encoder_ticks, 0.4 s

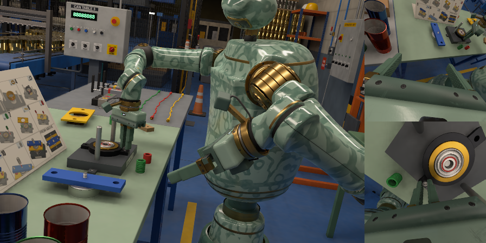R joints 96 24 -101 110 -124 95 13, 410 -62 62, 0 0 -100, 71 -71 0, 12. L joints -39 49 73 119 -95 99 -68, 309 462 215, 59 -55 -59, -60 -79 14, 110. Torso joints 324. Base. Camera 466 1118 470, -19 -95 -25, -98 16 13
3136,2322,894,3299,633,3123,2198,12,1604,2607,2880,3401,962,3178,1279,110,324,0,0,2048

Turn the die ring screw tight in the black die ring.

3149,2321,878,3297,650,3104,2085,27,1604,2606,2880,3401,962,3178,1279,110,324,0,0,2048
